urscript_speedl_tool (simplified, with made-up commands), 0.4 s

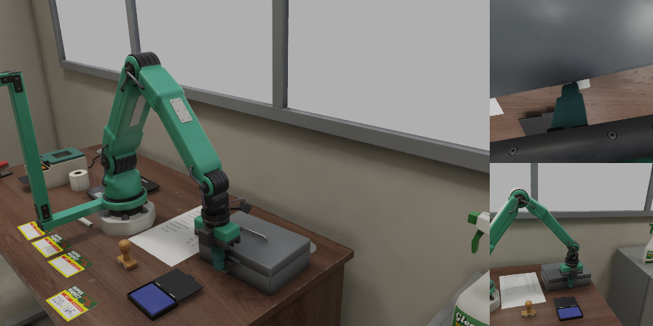R -81 623 904, 0 100 0, 74 1 -67, 0. Camera 672, -1 37 93, 100 3 0

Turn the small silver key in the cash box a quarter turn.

speedl(in_tool([-0.030, 0.000, -0.140, 0.00, 0.00, 0.00]), a=5)
rq_move(159)
